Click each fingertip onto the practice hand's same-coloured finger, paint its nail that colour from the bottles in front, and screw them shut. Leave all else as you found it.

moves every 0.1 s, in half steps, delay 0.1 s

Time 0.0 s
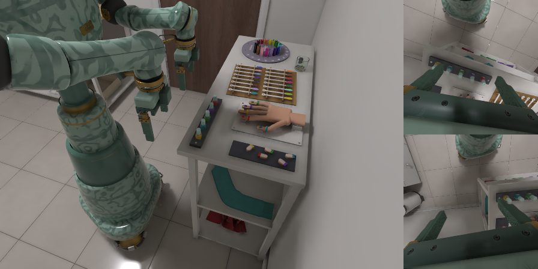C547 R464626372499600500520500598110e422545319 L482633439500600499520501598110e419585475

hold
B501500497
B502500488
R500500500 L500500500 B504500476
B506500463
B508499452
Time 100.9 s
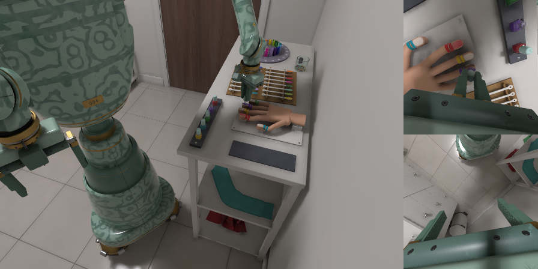C547 R418616321499600501581500559110e351543298 L538658443501600500440501580015e515551489

L502492504
L506484504
L518478504
L521482507
L516488505
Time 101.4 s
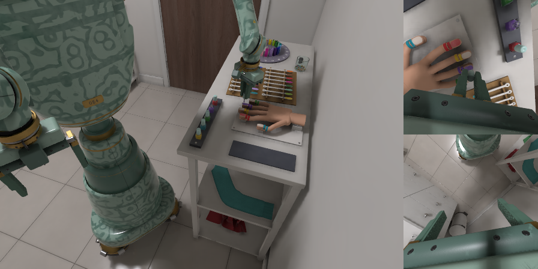C547 R418616321499600501581500559110e352543298 L540655444500600500440500580015e515549489

L506496504
hold
hold
hold
hold
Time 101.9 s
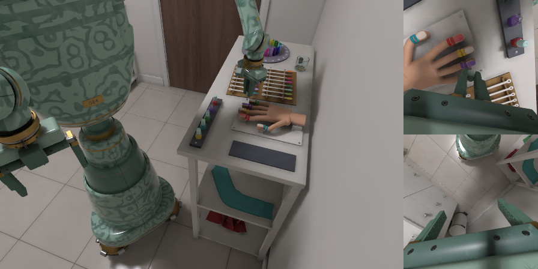C547 R418616321499600501581500559110e352543298 L541655445500600500440500580015e514549489

L479500497
L455498496
L429498493
L410498489
L400498488
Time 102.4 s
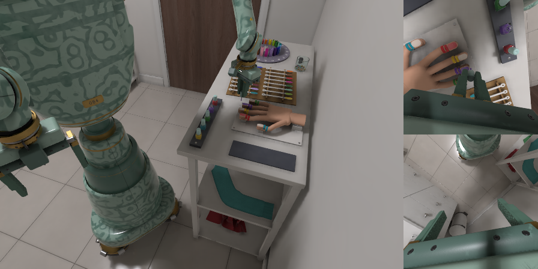C547 R418616321499600501581500559110e352543298 L530654444501600500440500580015e514545490

L398498488
L406498491
L418500492
L445510494
L472518498
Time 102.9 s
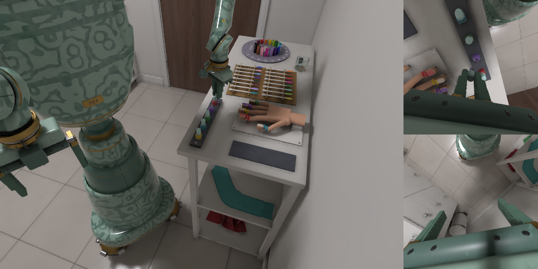C547 R418616321499600501581500559110e352543298 L507654441501600500440500580015e514547490

L491516500
hold
hold
hold
L500514500
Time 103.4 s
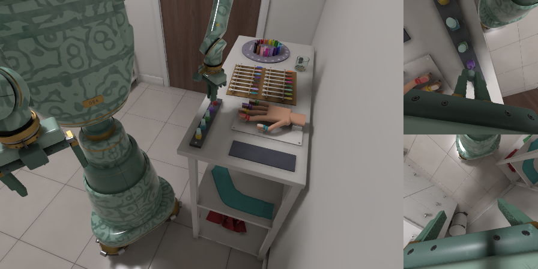C547 R418616321499600501581500559110e352543298 L505657441500600500440500580015e514549490

L500528500
L498532501
L498528501
L498522501
L501518502
